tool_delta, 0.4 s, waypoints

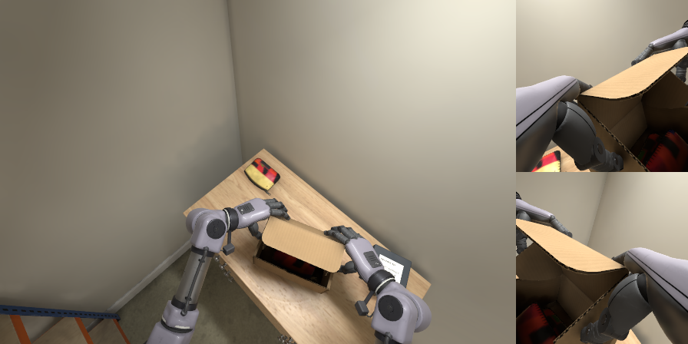R 212 720 182, -42 84 34, -10 -42 90, 77, tips 15 1 125, 25 94 125, 5 93 126, -15 93 122, -38 92 107. L 47 719 251, 53 84 -7, -72 41 -56, 78, tips 15 -1 124, 25 -94 125, 5 -93 125, -15 -94 121, -37 -90 109. Base. Camera 1765, 0 85 52, 100 0 0

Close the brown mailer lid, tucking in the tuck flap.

R500471524486492490499t501500500i500499500m500500500r500500500l500500500 L500529525514492510498t502499501i500503501m500500500r500500500l500498499 B500500500
